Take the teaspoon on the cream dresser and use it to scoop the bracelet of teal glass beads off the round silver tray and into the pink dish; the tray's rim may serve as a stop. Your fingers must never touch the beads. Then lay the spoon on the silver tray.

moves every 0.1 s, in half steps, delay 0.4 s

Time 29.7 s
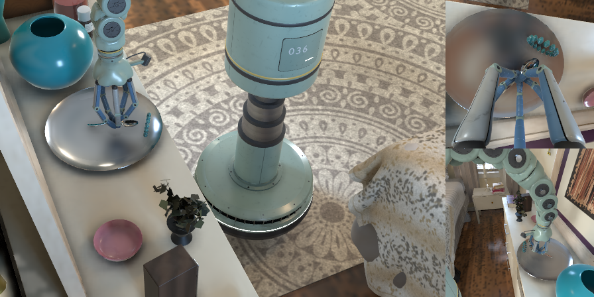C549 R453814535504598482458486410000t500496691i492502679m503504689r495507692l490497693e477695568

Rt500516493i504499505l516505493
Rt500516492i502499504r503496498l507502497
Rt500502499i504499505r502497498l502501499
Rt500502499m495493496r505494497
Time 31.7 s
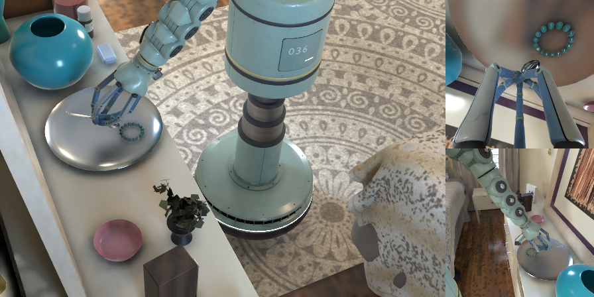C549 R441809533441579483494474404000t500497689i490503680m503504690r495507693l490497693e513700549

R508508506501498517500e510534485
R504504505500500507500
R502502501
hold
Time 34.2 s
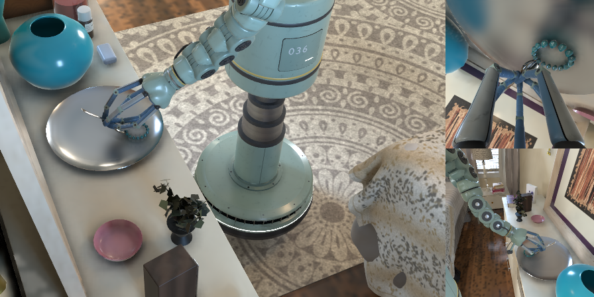C549 R448810533422559480506476403000t500497690i490503680m503504690r494508693l490497693e535718542

R511476502t500504496i509497506r503496498l508502496
R515478503t500506495i511496507r505493497l511504494
R518480502t500509495i513496508r507491495l513504493
R519482501t500511495i515495509r509488494l516505493
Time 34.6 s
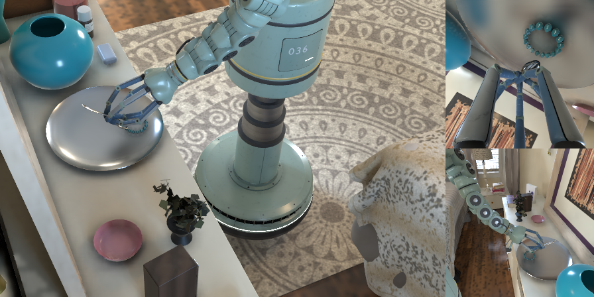C549 R449806534422559480507476403000t500497691i490503680m503504690r495507692l490497693e539715542

R518484502t500512495i517494509r510486492l518506492
Rt500514495i518494509r511485491
hold
R500500500
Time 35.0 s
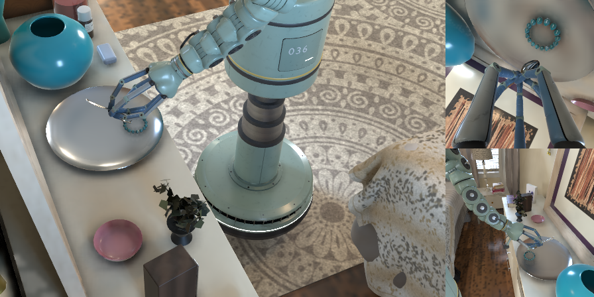C549 R452802534422559480507476403000t500497689i490503680m503504690r494508693l491497692e542712541

Rt500503498i506498506r502497499l502501499
R497500501t500504497i507498506r503495498
R484502502502496501500t500506496i508497507r505493497
R471506504500490500500t500508495i512496508m497496497r507490495l506502498
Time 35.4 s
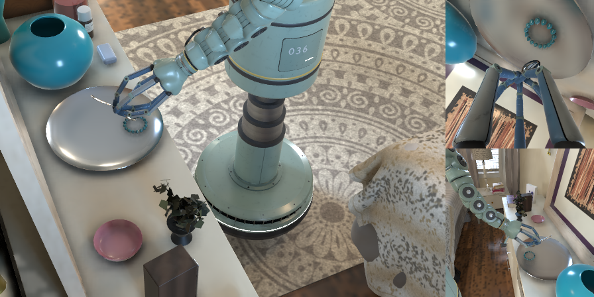C549 R454800534422559480506476403000t500497690i491503679m503504690r495507692l492497692e545710541

R464514507500486500500t500510495i515495509r509488494l510503497
R464520507500484500500t500511495i518494509m497497498r510486492l513504495
R468528508500484500500
R473532508498486499500
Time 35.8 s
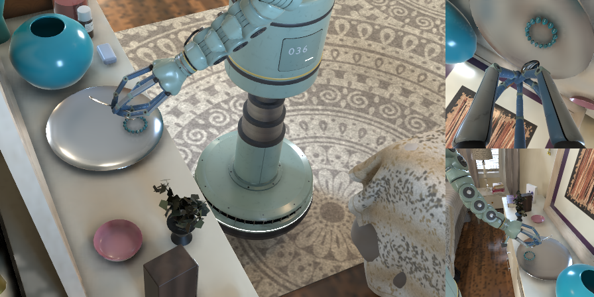C549 R453800534422559479508477403000t500497690i490503680m503504690r494508693l490497693e541710542

R482534509t500504499i507498506r502497498l504501498
R491528506500496500500t500506498i509497506r504495497l507502496
R499520504t500508497i511496507r505493496l510503495
R505516503t500510496i514495508m497496498r507490495l512504494
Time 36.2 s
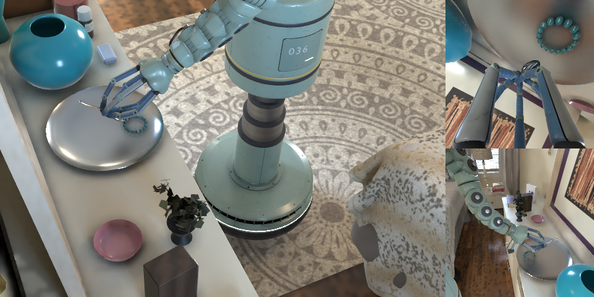C549 R445805535425559471518477405000t500497690i491503680m503504690r495507693l491497693e528714546

R508512503t500511495i517495509r509488493l515505493
R508508503t500512494i518494509r511485492l517506492
R509504504
R511500502
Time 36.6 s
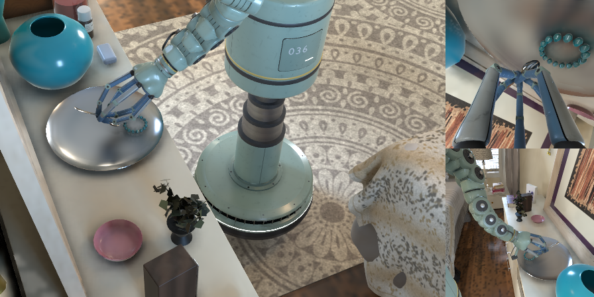C549 R444810536426559469521477405000t500497690i490503680m503504690r494508693l491497693e525719547

R509500501
R506500502t500502498i505498504r502498499l503501499
R506500502t500504497i508497506r503496498
Rt500506496i509497507r504494497l503501499
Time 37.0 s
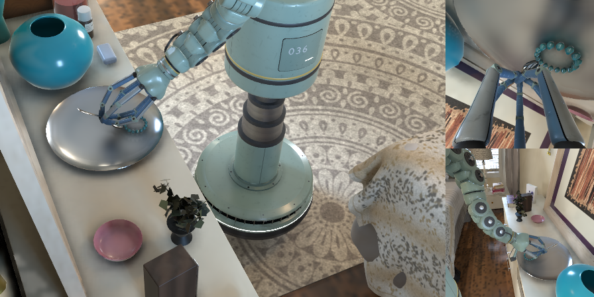C549 R445812537426559469521476405000t500497690i490503680m503504690r495507692l491497692e526720546

R503500499t500509495i512496507r507491495l505502498
Rt500511495i514495508m495494496r508489494l508503497
Rt500513496i517494509m494492495r510486493l511504496
Rt500514496i518494509m496495497r511485492l512504495
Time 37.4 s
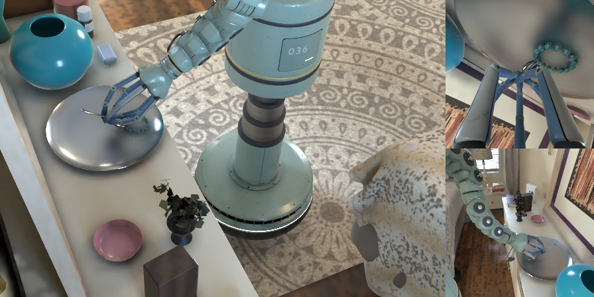C549 R447811537426559469521476405000t500496690i490503680m503504690r494508693l490497693e528720546

hold
R503500499
R504500501t500503497i507498506m498497499r502497499l503501499
R506500502t500504494i509497506m498497498r504495497
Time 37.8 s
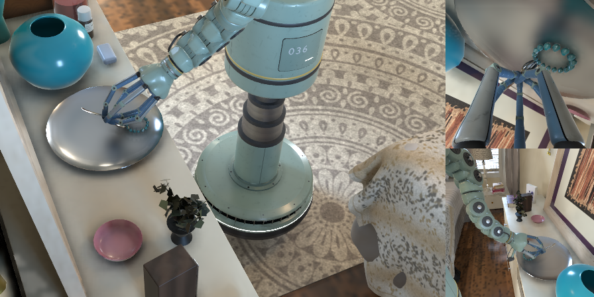C549 R447812537426559469521476405000t500497690i490503680m503504690r495507692l491497693e528720546

R506500502t500505493i510497507r505493496
R506496502t500508492i514496508m495494496r507490494
R504492501t500511493i516495508m493490494r509488493l507502496
R504488501t500514495i518494509m491487492r510486492l510503495
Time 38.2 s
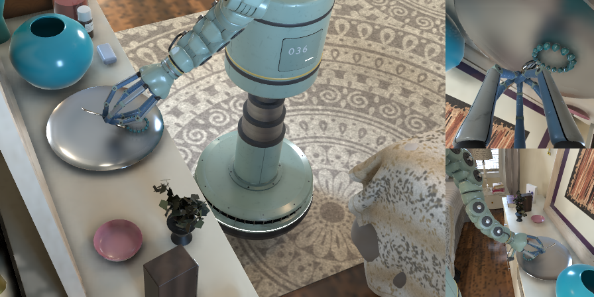C549 R448811537426559469521477405000t500497691i490503680m503504690r494508693l490497693e528720546

R504486501t500504501i505498504m498497498r502497499l504501498
R506484502t500508502i507498506r503496499l506502498
R508480503t500510500i508497506m497496498r505494498l508503497
R508478503t500512499i511497507r507491496l505502498
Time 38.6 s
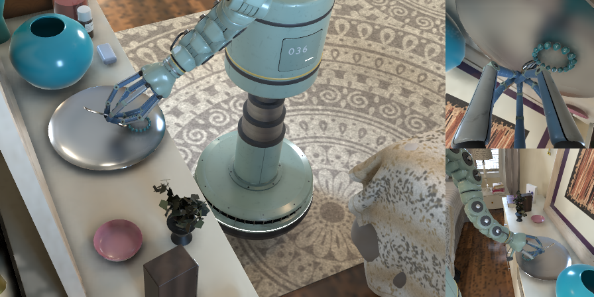C549 R449810538426559469521476405000t500496687i490503679m503503689r495507692l491497692e529719545

R509476504t500513495i513496508m494492496r509488494l504501498
R512476503t500513492i516495509m491488494r510486493
R513480502501500496500t500509492i518494509m493490495r511486492
R511486502502500494500
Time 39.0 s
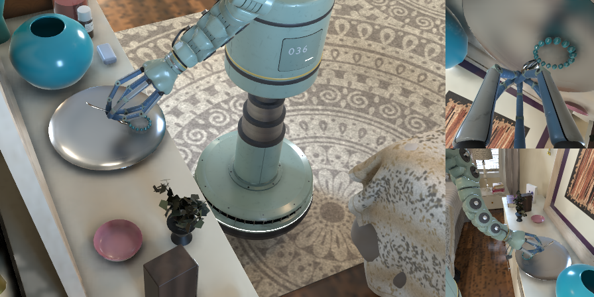C549 R450807538426559469521476405000t500497692i490503680m503504690r494508693l490497693e532716545

Rt500503497i507498506m498497499r502497498l506502498
R503498499501500498500t500505495i509497506m498497498l510503496
Rt500508494i511496507l513504495
Rt500510494i514495508r504494497l516505493
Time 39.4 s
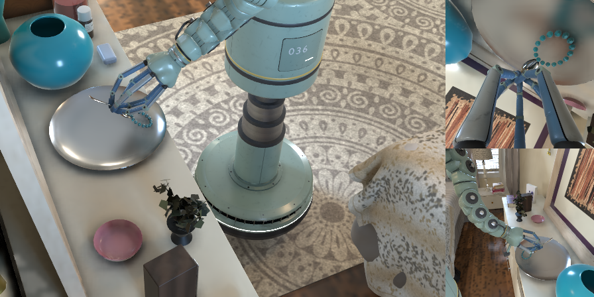C549 R452803539427560469521476405000t500497691i490503680m502503690r495507693l490497693e533712546

Rt500513495i517495509m495494496r506492496l518506493
R497502501501498488500t500515495i518494509m493491494r508489494l518506492
R493504500500496471500
R488504499503496463500t500504499i507498506m497496498r503496498l502501499
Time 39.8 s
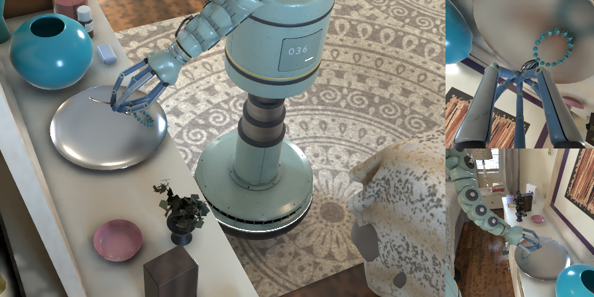C549 R453802539428562469520477405000t500496689i490503680m503504690r494508693l491497693e533709546

R489504498507498464500t500505497i509497506r504494497
R492504497510498463500t500507496i510497507r506492496
R491504496510500463500t500509495i513496508r508489494l505502498
R489506498510500463500t500510494i516495509m498497498r510487493l508503496
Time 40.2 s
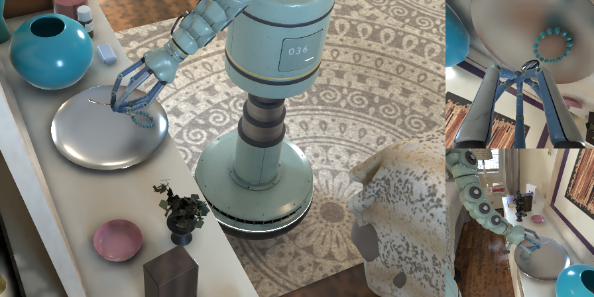C549 R453803539437571469518474405000t500497690i491503680m502503689r495507693l492497693e521699552

R489506498511500466500t500512494i518494509r511485492l511504494
R487506498511500466500
R491510499509500465500t500503499i505498504r502498499l503501499
R494512501509502465500t500505498i508497506r503496498l506502498
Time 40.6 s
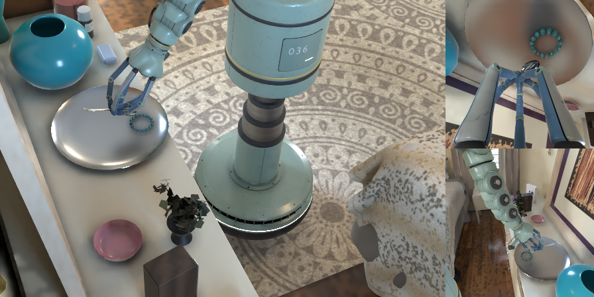C549 R452805538454585473513477404000t500497690i490503680m503504690r494508693l490497693e506689559

R497514501512502465500t500507497i509497506r504494496l509503497
R500516500513502466500t500510497i512496508m497495498r507491495l513504496
R498514499512502467500t500511496i514495508m497496498r508489493l515505494e477542458
R501510496509500475500t500512495i517495509r510486492l516505493
